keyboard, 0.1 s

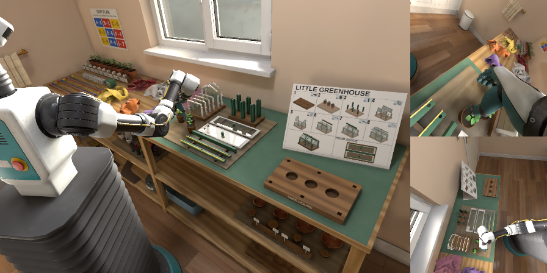R -230 678 1157, 0 100 0, -89 0 46, 66, tips 15 7 125, 21 87 126, 4 87 125, -12 88 122, -28 90 109. Base. Camera 1555, -7 58 81, 99 13 0

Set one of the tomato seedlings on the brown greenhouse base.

> d13
